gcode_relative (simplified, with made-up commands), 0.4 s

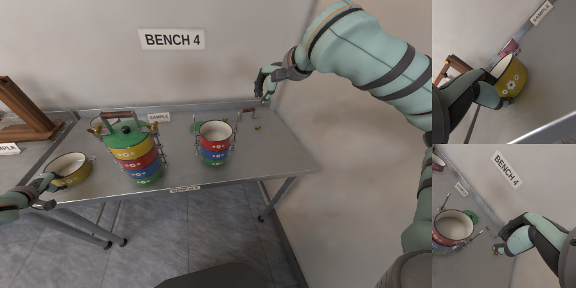R 510 -230 330, 18 2 -98, 98 9 18, 18, tips 13 24 105, 18 55 105, 4 54 105. L 536 467 18, 35 3 -94, -93 -9 -35, 1, tips 12 -31 105, 18 -43 105, 3 -45 105. Base. Camera 158 -17 525, 68 -17 -71, -21 -98 3

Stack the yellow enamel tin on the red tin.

T1 G91 G1 X0.0 Y0.0 Z0.0 A0.0 B0.0 C0.0 S18.1
T2 G91 G1 X0.2 Y-0.1 Z5.4 A0.0 B0.0 C0.0 S0.0
T2 M100 (thumb) 1.0 -1.7 -0.4
T2 M100 (index) 0.1 1.7 -0.4
T2 M100 (middle) 0.0 1.5 -0.6
